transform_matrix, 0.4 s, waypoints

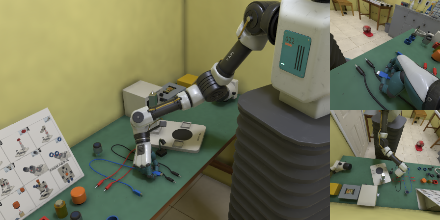R 342 -328 718, -29 27 -92, 68 73 0, 5, tips 18 31 108, 19 57 110, 6 44 63, -10 41 57, -22 42 51. Base. Camera 722 534 1570, -39 -77 -51, -88 47 -4
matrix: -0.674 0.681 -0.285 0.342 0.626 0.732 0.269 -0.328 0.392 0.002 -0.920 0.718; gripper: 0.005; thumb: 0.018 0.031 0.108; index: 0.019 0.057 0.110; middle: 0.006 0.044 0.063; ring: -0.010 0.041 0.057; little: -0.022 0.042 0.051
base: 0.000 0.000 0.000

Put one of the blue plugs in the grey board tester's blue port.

matrix: -0.674 0.681 -0.286 0.341 0.625 0.733 0.270 -0.326 0.394 0.003 -0.919 0.734; gripper: 0.000; thumb: 0.019 0.041 0.102; index: 0.021 0.043 0.102; ring: -0.010 0.042 0.057; little: -0.021 0.041 0.052
